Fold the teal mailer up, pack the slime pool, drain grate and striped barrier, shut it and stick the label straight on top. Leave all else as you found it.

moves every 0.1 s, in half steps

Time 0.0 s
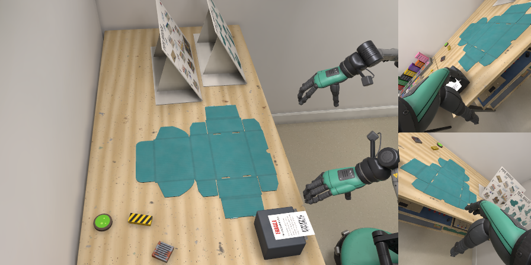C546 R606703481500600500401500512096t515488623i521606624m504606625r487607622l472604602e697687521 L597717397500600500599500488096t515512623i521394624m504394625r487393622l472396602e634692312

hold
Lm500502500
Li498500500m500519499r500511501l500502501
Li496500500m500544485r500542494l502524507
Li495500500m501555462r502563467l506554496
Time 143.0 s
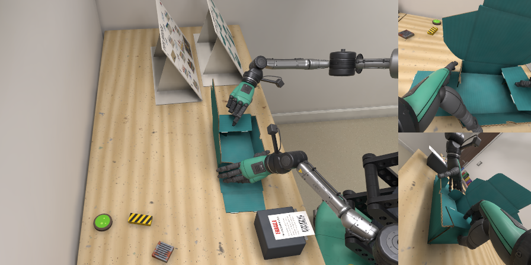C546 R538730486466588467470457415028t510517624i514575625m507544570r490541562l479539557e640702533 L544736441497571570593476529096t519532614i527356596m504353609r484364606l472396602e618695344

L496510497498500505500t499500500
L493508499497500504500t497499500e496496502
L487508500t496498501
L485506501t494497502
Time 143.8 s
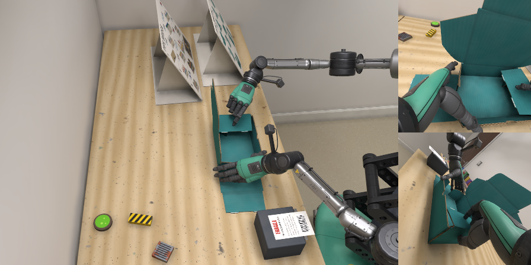C546 R538730486466588467470457415028t509517624i514575625m507544570r490541562l479539557e640703533 L541735442497571570594477527096t518532613i527356596m504353609r484364606l472396602e616695345

L484514504498508501500t491496501
L487514504501510502500t496497503
L487514504501512502500t498497503
L487514506499512503500t497496503
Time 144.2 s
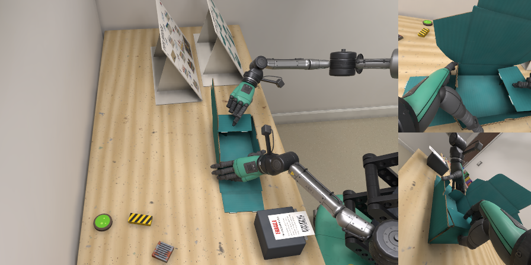C546 R538730486466588467470457415027t510517624i514575625m507544570r490541562l479539557e640703533 L540736443504570571595476519096t520532614i527356596m504353609r484364606l472396602e616695347

L487514506499512503500t490495502
L491512504t489494503
Lt493494504
Li501501502
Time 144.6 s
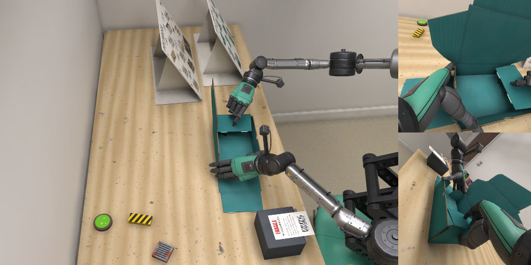C546 R538730486466588467470457415027t510517624i514575625m507544570r490541562l479539557e640703533 L539736444507570571596476515096t519532613i526356596m504353609r484364606l472396602e615695347

Lt491494503i502502502
Lt489493503i502503504
Li503502502
Lt494493504
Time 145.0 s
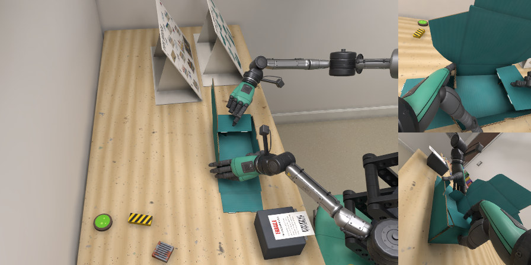C546 R538730486466588467470457415027t510517624i514575625m507544570r490541562l479539557e640703533 L539736444506570571596476515096t519533612i527355596m504353609r484364606l472396602e615695347

hold
hold
hold
hold
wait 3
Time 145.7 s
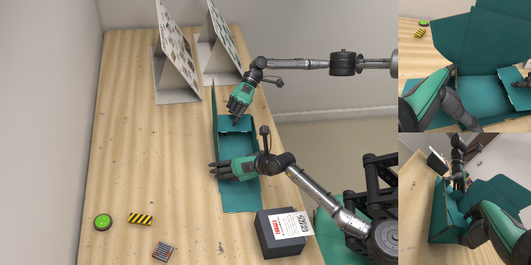C546 R538730486466588467470457415027t510517624i514575625m507544570r490541562l479539557e640703533 L539736443506570571596476516096t520533612i527356597m504353609r484364606l472396602e615695347

hold
hold
hold
hold
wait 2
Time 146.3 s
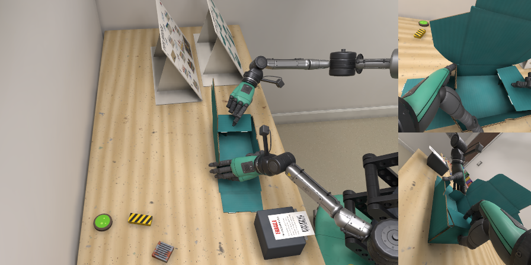C546 R538730486466588467470457415027t510517624i514575625m507544570r490541562l479539557e640703533 L539736443506570572596476516096t520533612i527356597m504353609r484364606l472396602e615695347

hold
hold
hold
hold
hold
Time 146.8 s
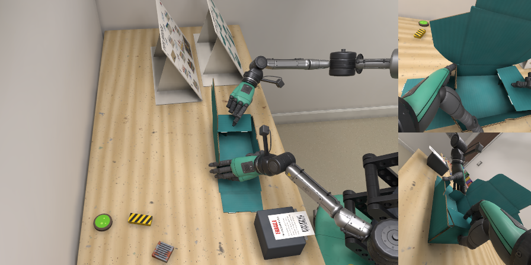C546 R538730486466588467470457415027t510517624i514575625m507544570r490541562l479539557e640703533 L539736443506570572596476516096t520533612i527356597m504353609r484364606l472396602e615695347

hold
hold
Lt483497501i498505506m500508506
Lt483496501i497510511m500511509
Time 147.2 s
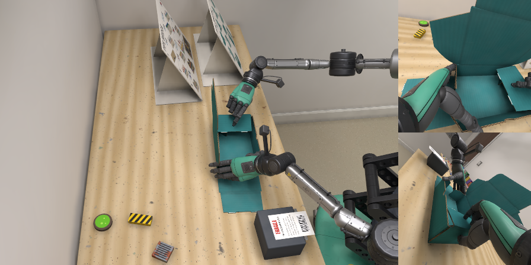C546 R538730486466588467470457415027t510517624i514575625m507544570r490541562l479539557e640703533 L539735444506570572596476516096t517533612i526357598m504358612r484364606l472396602e615695347

Lt482495501m500511507
Lt482493502m500508505
Lt485493502m500505502
Lt486493503m499507503
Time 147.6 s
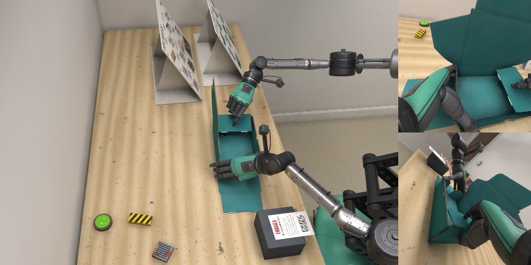C546 R538730486466588467470457415027t510517624i514575625m507544570r490541562l479539557e640703533 L538735444505570572596476516096t514534611i524360601m504366617r484364606l472396602e615694348

Lt486493502m499508503
hold
Lt474490500m500504503
Lt475490502m500506504
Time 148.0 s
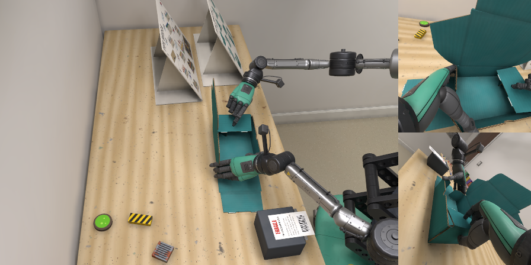C546 R538730486466588467470457415027t510517624i514575625m507544570r490541562l479539557e640703533 L538735444505570572596476517096t511534610i523361602m504367618r484364606l472396602e615694348

Lt479490503m500508506
Lt480489503m500511506
Lt478487502m500514507
Lt477486502m500513506
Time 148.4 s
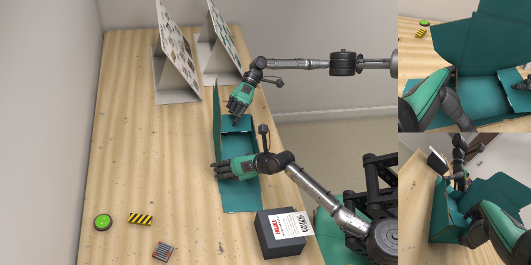C546 R538731486466588468470457415027t509517624i514574625m507544570r490541562l479539557e640703533 L538735443506570572595475517096t506532611i523362604m504368619r484364606l472396602e615694348

hold
hold
hold
hold
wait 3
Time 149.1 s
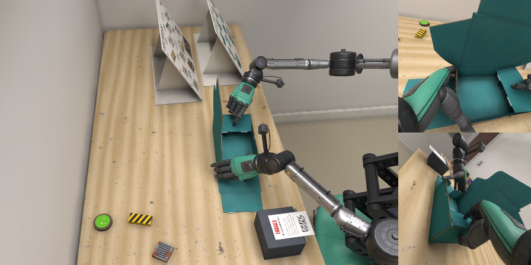C546 R538731486466588468470457415027t509517624i514574625m507544570r490541562l479539557e640703533 L538734443506570571595475517096t504531612i522363604m504368619r484364606l472396602e615694348

R499510498496502502500t502504500i501494499
R499504498491504504500t500501500i500499500
R498500501489504505500t500499500i500501500
R498496501487504506500t501499500i500502500
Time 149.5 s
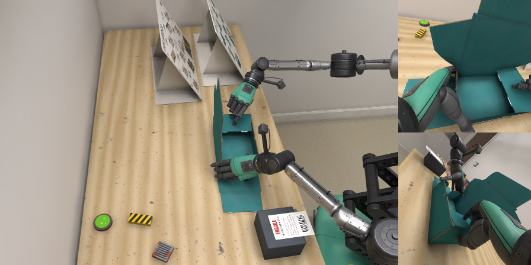C546 R538730487462585464469452418029t509515624i515574625m507544570r490541562l479539557e642705535 L538734443506570571595475517096t503531612i522363605m504368619r484364606l472396602e615694348

R496494502487506506500t501498500i500503500
R496492502488506508500t500498500i500504500
R496490502488506508500t500497500i500504500
R498492501488506508500i500503500 L501522502
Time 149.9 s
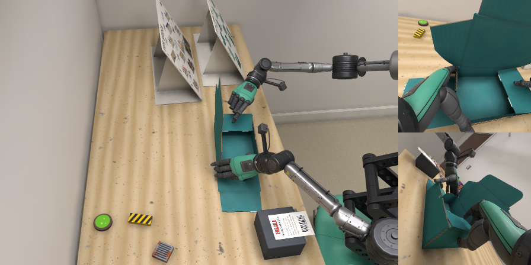C546 R538728487456580459469444424035t509511624i515578625m507544570r490541562l479539557e645708536 L539734444507570571595475515096t503530612i523363605m505368619r484364606l472396602e614694348

R498496501493504504500
hold
hold
Rt500501500
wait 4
R496504500t500501500
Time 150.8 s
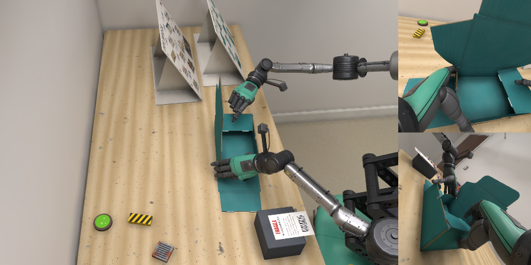C546 R538727487455579458468442425036t509511624i514579625m507544570r490541562l479539557e646710536 L539734444507570571595475515096t502530612i523363605m505368619r484364606l472396602e614694348

hold
hold
hold
R504502503500504500500t506506501i500495500m499500504r500499504l500500503
R507504505502508499500
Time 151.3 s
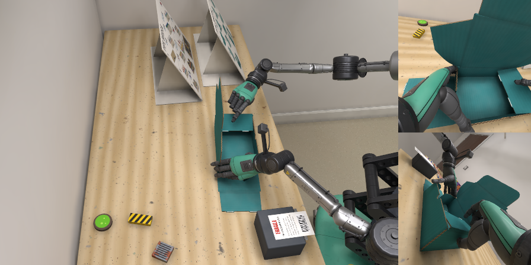C546 R538728487454579458468442425034t510511624i514578625m506544571r490541563l479539558e647710537 L538734444507570571595474515096t502530612i523364605m505368619r484364606l472396602e614694348

R504508504513508491500t505500500i500495500
R499510498525504483500t504503500i501497500m500500501
R495508498532504479500t503514498i502487497m500500499r500500498l500500498
R494510501534504479500t503529494i503474493m501500497r500500497
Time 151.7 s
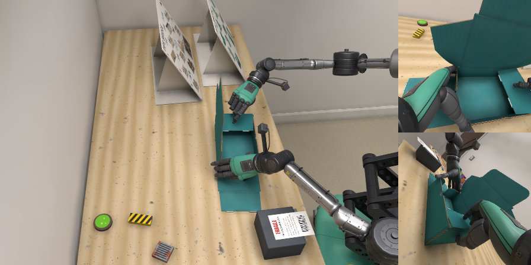C546 R539729488461588473460457419026t515516624i516572625m506543573r490540566l479539559e646705539 L539734444507570571596475515096t502530612i523364605m505368619r484364606l472396602e614694348

R494510501535504480500t503534491i504470489l501500497
R496512500533504481500t503525493i503479493m500500497r500500497
R496506497521502488500t503522494i502486496m500500497r500500497l501501498
Rt503513497i500497501m500500497r500500497l500500498
